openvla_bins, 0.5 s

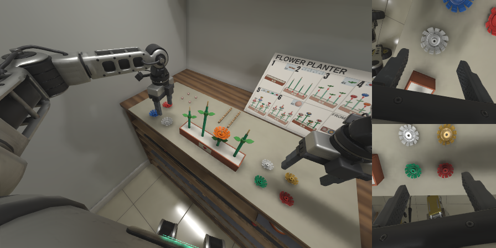R 314 127 327, 0 67 74, 88 35 -32, 79. L -95 -76 553, 0 68 73, 45 -66 61, 72. Base. Camera 468, 0 -68 -74

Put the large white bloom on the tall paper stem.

128 128 128 128 128 128 183 126 161 165 128 128 128 168 128 128 128
